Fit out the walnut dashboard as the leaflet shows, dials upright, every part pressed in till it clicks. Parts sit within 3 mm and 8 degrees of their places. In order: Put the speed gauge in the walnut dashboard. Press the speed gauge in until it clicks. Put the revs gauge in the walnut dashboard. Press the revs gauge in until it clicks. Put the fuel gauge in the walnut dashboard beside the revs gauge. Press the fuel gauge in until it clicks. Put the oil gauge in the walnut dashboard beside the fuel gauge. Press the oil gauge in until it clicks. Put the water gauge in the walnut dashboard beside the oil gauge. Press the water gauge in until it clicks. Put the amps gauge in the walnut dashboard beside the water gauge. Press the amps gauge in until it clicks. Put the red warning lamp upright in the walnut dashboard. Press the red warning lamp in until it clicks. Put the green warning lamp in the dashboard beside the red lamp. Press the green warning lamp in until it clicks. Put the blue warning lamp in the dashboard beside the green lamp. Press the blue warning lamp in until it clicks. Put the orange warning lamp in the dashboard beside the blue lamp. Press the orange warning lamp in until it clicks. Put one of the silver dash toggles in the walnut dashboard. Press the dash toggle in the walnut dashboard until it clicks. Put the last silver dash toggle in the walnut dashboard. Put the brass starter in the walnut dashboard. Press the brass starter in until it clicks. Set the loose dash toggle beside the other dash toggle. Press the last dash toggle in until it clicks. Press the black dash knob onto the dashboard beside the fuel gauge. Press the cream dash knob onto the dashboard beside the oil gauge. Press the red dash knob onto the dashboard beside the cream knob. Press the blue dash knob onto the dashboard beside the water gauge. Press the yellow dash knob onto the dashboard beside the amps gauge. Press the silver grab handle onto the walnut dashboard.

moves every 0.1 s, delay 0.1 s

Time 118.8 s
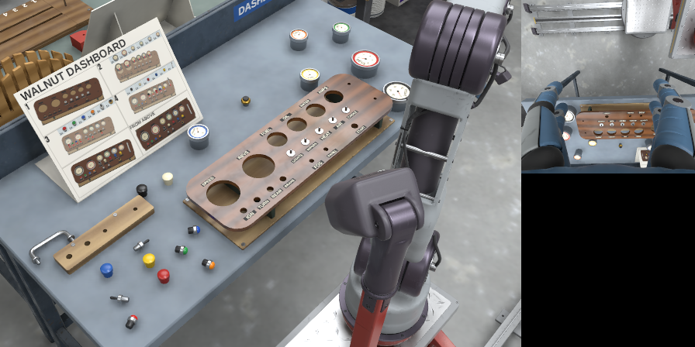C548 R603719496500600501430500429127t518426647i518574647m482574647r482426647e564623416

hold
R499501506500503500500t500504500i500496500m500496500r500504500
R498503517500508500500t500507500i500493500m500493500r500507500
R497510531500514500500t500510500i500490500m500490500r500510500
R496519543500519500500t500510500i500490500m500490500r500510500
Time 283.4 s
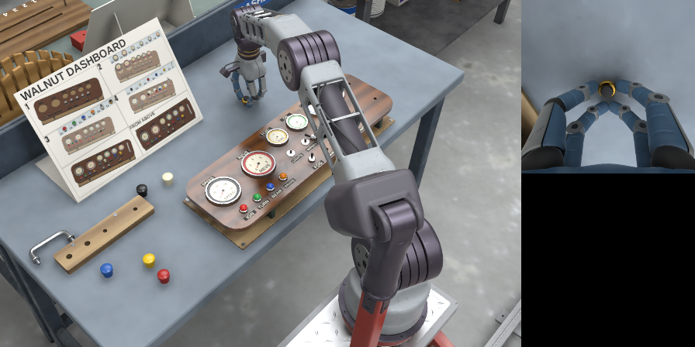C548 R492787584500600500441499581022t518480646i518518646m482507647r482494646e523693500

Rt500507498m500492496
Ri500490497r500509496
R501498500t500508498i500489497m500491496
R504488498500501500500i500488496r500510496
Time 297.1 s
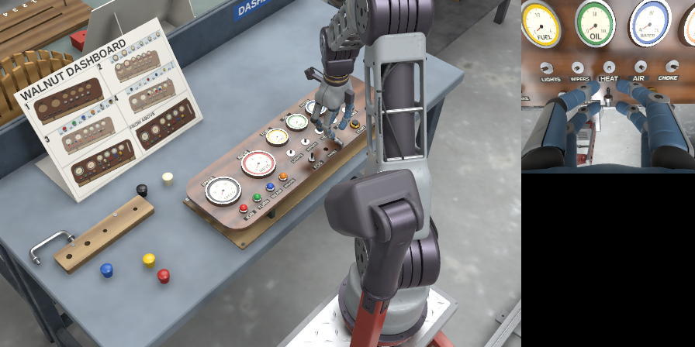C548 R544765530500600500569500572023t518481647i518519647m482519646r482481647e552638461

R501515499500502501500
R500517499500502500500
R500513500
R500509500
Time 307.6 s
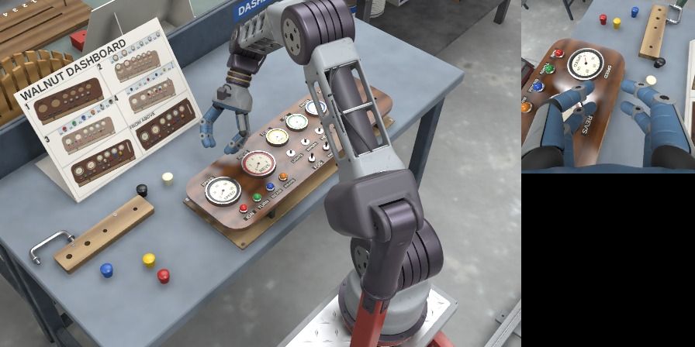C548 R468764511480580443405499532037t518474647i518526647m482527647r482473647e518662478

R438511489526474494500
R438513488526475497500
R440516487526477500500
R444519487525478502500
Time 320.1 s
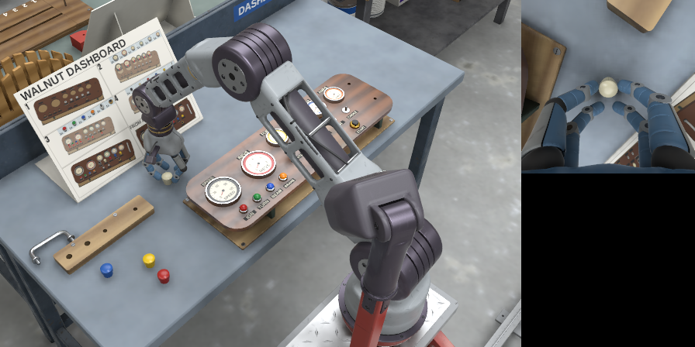C548 R441787512500600501403500524026t518480647i518521647m482513647r482488647e495665463

Rm500495500r500505500
Rm500495500r500505500
Rm500495500r500505500
Rt500510497i500486495m500488494r500512494
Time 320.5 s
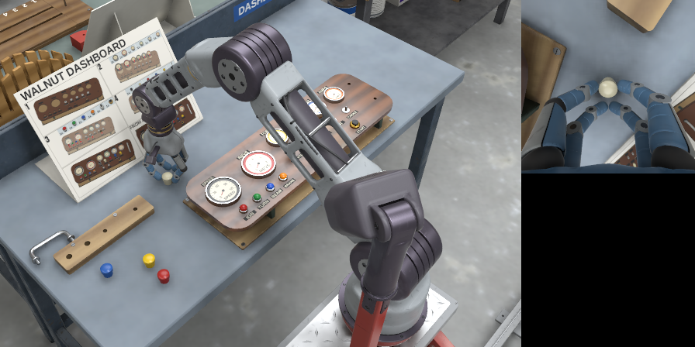C548 R441787512500600501403500524026t518480647i518521647m482507647r482493647e495665463

Rt500520492i500473488m500476485r500525485
Rt500523490i500469485m500472481r500529481
hold
R501499500i500469485m500472482r500529481
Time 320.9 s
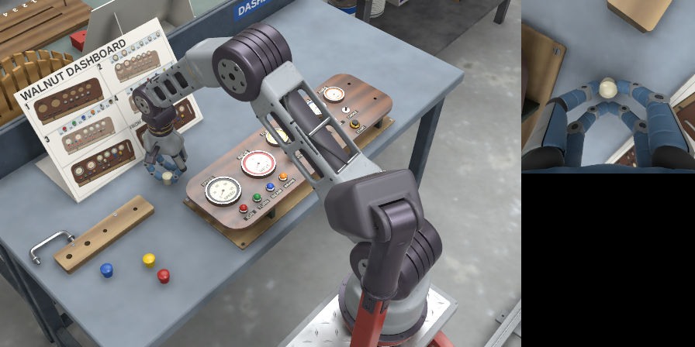C548 R441787512500600501403500524020t518483646i518518646m482505645r482495646e495665463

R504490501500501500500t500522490
R509479502500502500500i500468484m500471481r500530480
R522470505500504500500t500523489
R536467508500506500500i500467483m500470480r500531479
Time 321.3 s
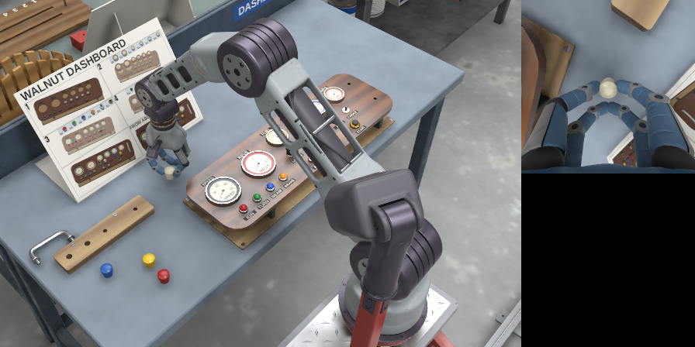C548 R446779513500600501404500527020t518483646i518518646m482505645r482495646e500659461

R547468510500508500500i500466483
R552473510500509500500t500524488m500469479
R555478511500509500500
R557481512500510499500
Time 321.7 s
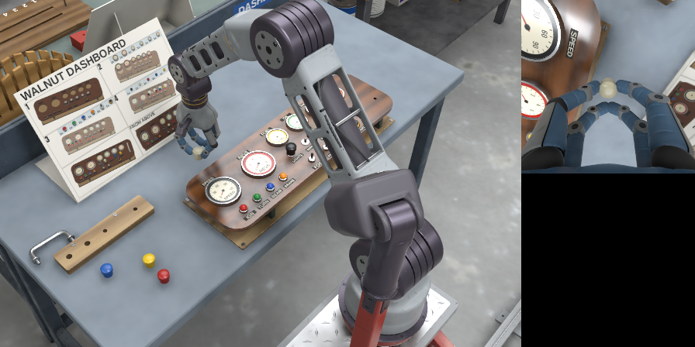C548 R468767517499600501408499539019t518483646i518518646m482505645r482495646e516647459

R558484512499510499500
R558487511500510499500
R558490512500510499500
R558491512500510499500
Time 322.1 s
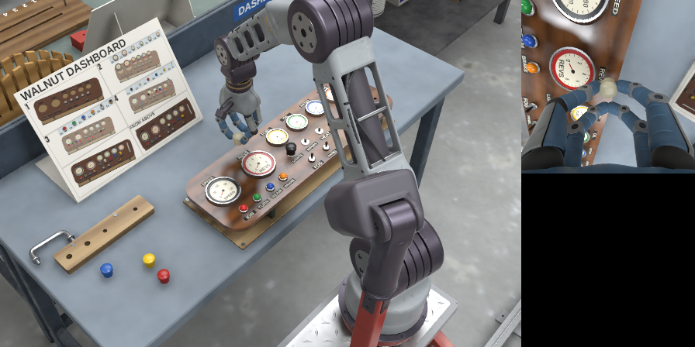C548 R494761522500600501415500553019t518483646i518518646m482505645r482495646e530640457

R559494512500510500500
R559497511500510500500
R557503511500510499500
R551507510500509499500
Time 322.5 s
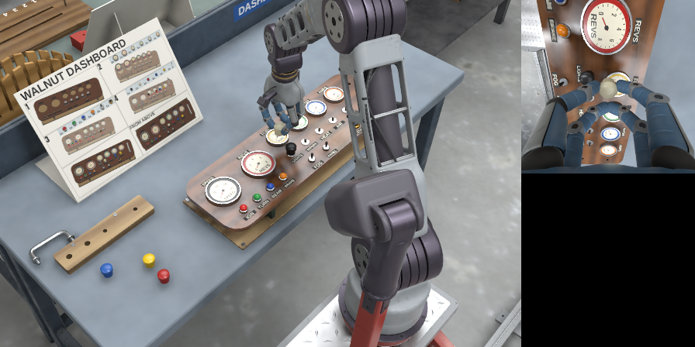C548 R519760527500600501424500565019t518483646i518518646m482505645r482495646e542638458

R536511507500507499500
R520513504500504499500
R508509502
R503504501
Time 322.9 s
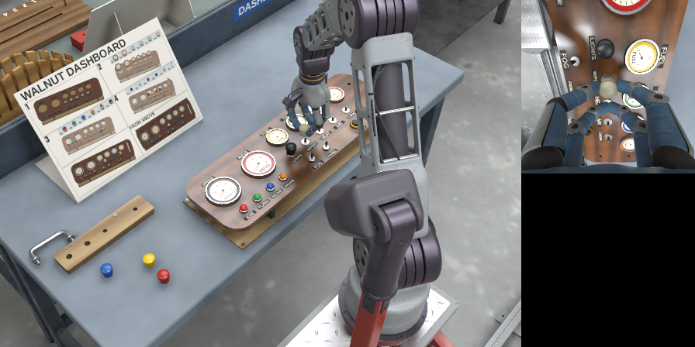C548 R530765530501600500429500570019t518483646i518518646m482505645r482495646e546639461

hold
hold
hold
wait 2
R500502499
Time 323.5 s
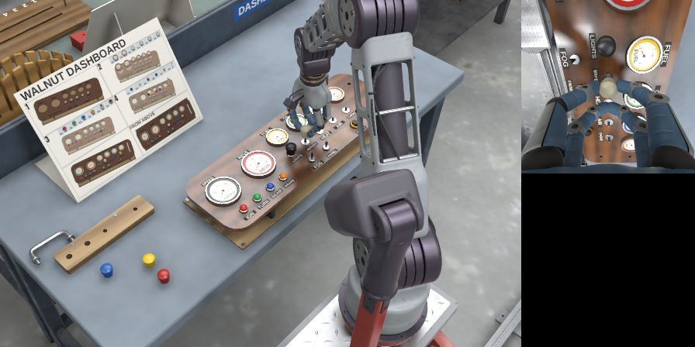C548 R530765530501600501429500570019t518483646i518518646m482505645r482495646e546639461

R500504498501500499500
R500504498
R500503499
R500504500
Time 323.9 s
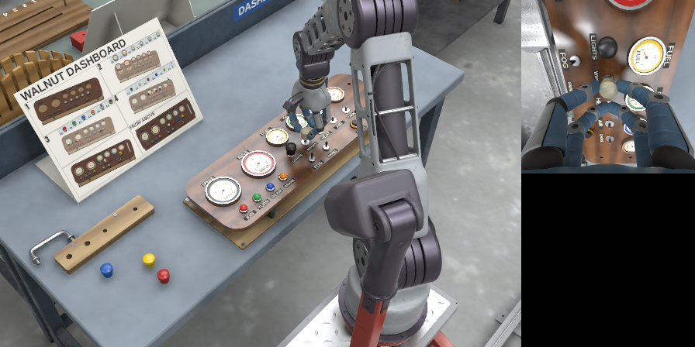C548 R530766529502600501429500570019t518483646i518518646m482505645r482495646e545639462

R500505500
R500506500
R500506500
R500506500
